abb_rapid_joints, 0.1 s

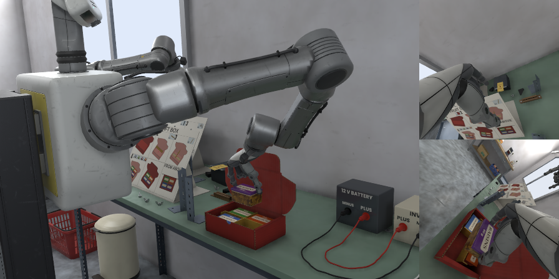R joints 96 46 -116 103 -58 11 124, 543 0 175, 28 4 -96, -12 99 0, 53, tips 11 4 134, 17 97 136, 7 48 68, -11 47 60. L joints 55 85 -41 121 65 -84 69, 618 422 393, 0 0 -100, -94 -34 0, 57, tips 10 -1 134, 16 -101 136, 7 -47 80, -11 -43 71. Torso joints 784. Base. Camera -265 -996 613, 55 81 -22, 82 -57 -5
T_ROB_R: MoveAbsJ [96.2,46.3,-116.3,103.2,-58.1,10.9,123.9], vmax, fine, tool0;
T_ROB_R: g_MoveTo 52.7;
T_ROB_R: Set_thumb [10.9,3.6,134.1];
T_ROB_R: Set_index [16.8,96.6,135.6];
T_ROB_R: Set_middle [6.5,48.3,68.0];
T_ROB_R: Set_ring [-10.8,47.1,59.9];
T_ROB_L: MoveAbsJ [55.3,85.5,-40.5,121.1,64.9,-84.2,69.5], vmax, fine, tool0;
T_ROB_L: g_MoveTo 57.3;
T_ROB_L: Set_thumb [10.4,-0.7,134.0];
T_ROB_L: Set_index [16.4,-100.9,135.9];
T_ROB_L: Set_middle [7.2,-47.4,79.8];
T_ROB_L: Set_ring [-10.8,-43.2,70.9];
Set_torso [784.1];
Set_base [0.0,0.0,0.0];

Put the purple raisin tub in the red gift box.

T_ROB_R: MoveAbsJ [94.1,44.3,-118.0,101.7,-58.9,8.1,123.7], vmax, fine, tool0;
T_ROB_R: g_MoveTo 37.9;
T_ROB_R: Set_thumb [11.9,16.5,135.0];
T_ROB_R: Set_index [17.2,83.9,135.7];
T_ROB_R: Set_middle [6.5,48.3,67.9];
T_ROB_L: g_MoveTo 57.5;
T_ROB_L: Set_thumb [10.6,-0.9,134.1];
T_ROB_L: Set_index [16.4,-101.1,135.9];
T_ROB_L: Set_middle [7.2,-47.4,79.9];
T_ROB_L: Set_ring [-10.9,-43.8,70.4];
Set_base [-0.2,-0.2,0.0];
